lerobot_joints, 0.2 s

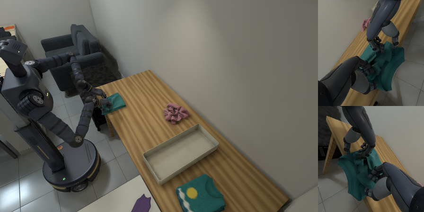R joints 29 34 -50 118 27 -69 23, 479 -69 843, 11 1 -99, 80 60 9, 30, tips 15 24 124, 21 69 125, 4 69 125, -12 69 122, -27 71 109. L joints 81 35 -112 120 23 -60 82, 470 49 843, 10 1 -99, -88 46 -9, 29, tips 15 -25 125, 21 -68 125, 4 -69 125, -13 -70 122, -28 -71 109. Torso joints 691. Base. Camera 398 -1229 1896, 33 64 -69, 89 -46 0
{"right_j1.pos": 29.2, "right_j2.pos": 34.1, "right_j3.pos": -50.1, "right_j4.pos": 118.3, "right_j5.pos": 27.0, "right_j6.pos": -68.6, "right_j7.pos": 22.6, "right_grip.pos": 31, "right_thumb_x.pos": 15.0, "right_thumb_y.pos": 24.4, "right_thumb_z.pos": 124.0, "right_index_x.pos": 21.4, "right_index_y.pos": 69.3, "right_index_z.pos": 125.2, "right_middle_x.pos": 4.0, "right_middle_y.pos": 69.1, "right_middle_z.pos": 125.4, "right_ring_x.pos": -12.4, "right_ring_y.pos": 69.2, "right_ring_z.pos": 121.8, "right_little_x.pos": -27.5, "right_little_y.pos": 71.4, "right_little_z.pos": 109.0, "left_j1.pos": 80.7, "left_j2.pos": 34.7, "left_j3.pos": -112.4, "left_j4.pos": 119.7, "left_j5.pos": 23.3, "left_j6.pos": -60.2, "left_j7.pos": 81.8, "left_grip.pos": 30, "left_thumb_x.pos": 14.7, "left_thumb_y.pos": -24.6, "left_thumb_z.pos": 124.5, "left_index_x.pos": 20.9, "left_index_y.pos": -68.3, "left_index_z.pos": 125.1, "left_middle_x.pos": 4.2, "left_middle_y.pos": -69.2, "left_middle_z.pos": 125.4, "left_ring_x.pos": -12.8, "left_ring_y.pos": -69.6, "left_ring_z.pos": 121.7, "left_little_x.pos": -27.5, "left_little_y.pos": -71.4, "left_little_z.pos": 108.8, "t1.pos": 691.4, "forward.pos": 0.0, "left.pos": 0.0, "turn_left.pos": 0.0}

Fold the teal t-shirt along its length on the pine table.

{"right_j1.pos": 29.4, "right_j2.pos": 34.3, "right_j3.pos": -49.8, "right_j4.pos": 119.4, "right_j5.pos": 27.4, "right_j6.pos": -69.7, "right_j7.pos": 23.0, "right_grip.pos": 31, "right_thumb_x.pos": 15.1, "right_thumb_y.pos": 23.9, "right_thumb_z.pos": 124.4, "right_index_x.pos": 21.0, "right_index_y.pos": 69.8, "right_index_z.pos": 125.5, "right_middle_x.pos": 4.3, "right_middle_y.pos": 69.6, "right_middle_z.pos": 124.9, "right_ring_x.pos": -12.4, "right_ring_y.pos": 69.3, "right_ring_z.pos": 121.7, "right_little_x.pos": -27.8, "right_little_y.pos": 70.7, "right_little_z.pos": 109.7, "left_j1.pos": 81.1, "left_j2.pos": 35.1, "left_j3.pos": -112.1, "left_j4.pos": 120.9, "left_j5.pos": 23.8, "left_j6.pos": -61.0, "left_j7.pos": 81.8, "left_grip.pos": 31, "left_thumb_x.pos": 14.7, "left_thumb_y.pos": -24.7, "left_thumb_z.pos": 124.5, "left_index_x.pos": 21.2, "left_index_y.pos": -69.3, "left_index_z.pos": 125.0, "left_middle_x.pos": 3.5, "left_middle_y.pos": -68.9, "left_middle_z.pos": 125.7, "left_ring_x.pos": -12.8, "left_ring_y.pos": -69.3, "left_ring_z.pos": 121.7, "left_little_x.pos": -27.4, "left_little_y.pos": -71.4, "left_little_z.pos": 108.8, "t1.pos": 691.4, "forward.pos": -0.2, "left.pos": 0.0, "turn_left.pos": 0.0}
